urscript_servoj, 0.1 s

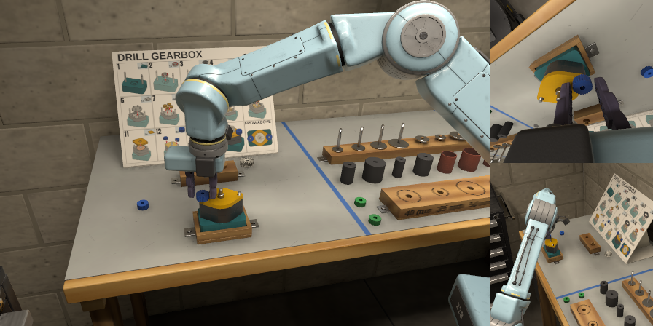R joints 24 47 31 72 -47 79 -110, 671 -87 99, 0 0 -100, 99 11 0, 30. Torso joints 472. Base. Camera 505 486 506, 15 -85 -50, -98 -18 1
servoj([0.4251, 0.8231, 0.5426, 1.2619, -0.8208, 1.3803, -1.9267])
rq_move(149)
set_torso([0.472])
set_base([0.000, 0.000, 0.0000])

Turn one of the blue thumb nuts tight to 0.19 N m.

servoj([0.4554, 0.8413, 0.5965, 1.2493, -0.8721, 1.4017, -2.2619])
set_base([0.000, 0.000, -0.0001])
